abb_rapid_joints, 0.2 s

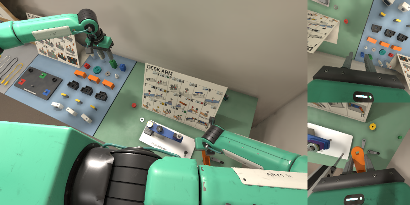R joints -5 90 -53 125 -133 45 47, 250 -457 132, 0 0 -100, 11 -99 0, 34. L joints 85 21 -97 86 -94 81 -125, 622 47 321, 0 0 -100, 19 98 0, 37. Torso joints 870. Base. Camera 89 -326 968, 41 15 -90, 11 -99 -11
T_ROB_R: MoveAbsJ [-5.1,89.8,-53.4,124.5,-133.5,45.3,46.9], vmax, fine, tool0;
T_ROB_R: g_MoveTo 33.7;
T_ROB_L: MoveAbsJ [84.6,20.7,-96.9,85.7,-94.5,80.9,-125.3], vmax, fine, tool0;
T_ROB_L: g_MoveTo 36.5;
Set_torso [869.7];
Set_base [0.0,0.0,0.0];

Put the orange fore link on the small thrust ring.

T_ROB_R: MoveAbsJ [-2.2,86.2,-51.0,130.7,-134.1,55.5,42.6], vmax, fine, tool0;
T_ROB_R: g_MoveTo 24.1;
Set_base [0.0,0.1,0.0];
